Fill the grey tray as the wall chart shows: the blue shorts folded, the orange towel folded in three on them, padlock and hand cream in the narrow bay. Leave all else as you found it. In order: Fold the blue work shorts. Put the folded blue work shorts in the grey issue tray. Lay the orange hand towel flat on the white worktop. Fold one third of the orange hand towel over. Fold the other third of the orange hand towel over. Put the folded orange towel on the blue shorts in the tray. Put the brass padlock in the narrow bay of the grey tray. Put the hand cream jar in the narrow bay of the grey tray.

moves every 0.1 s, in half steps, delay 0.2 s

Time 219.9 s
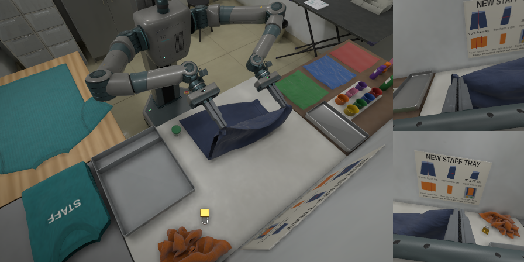C559 R534659352553531421417500445003e415637388 L616686401552531421416500445003e614643530

R519498470 L521496469 B484500500
R519498472 L519496472 B485500500
R517498472 L517496472 B486500500
R516498475 L516498475 B487500500
R513496480 L513496480 B489500500
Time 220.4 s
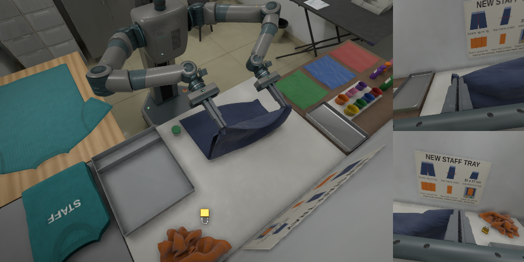C559 R533659352553531421417500445003e413638394 L616686401552531421416500445003e608644532

R512498482 L512498482 B490500500
R510498485 L510498485 B492500500
R507498488 L509498487 B494500500
R504496493 B496500500
L503498495
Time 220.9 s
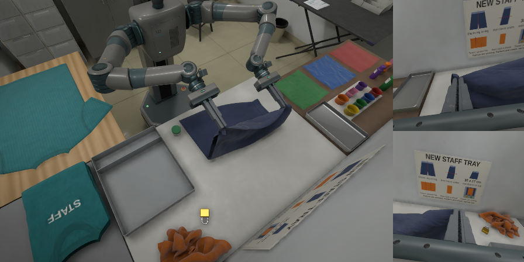C559 R533659352553531421417500445003e413639399 L616686400552531421416500445003e604645534

hold
R498496501
hold
hold
hold
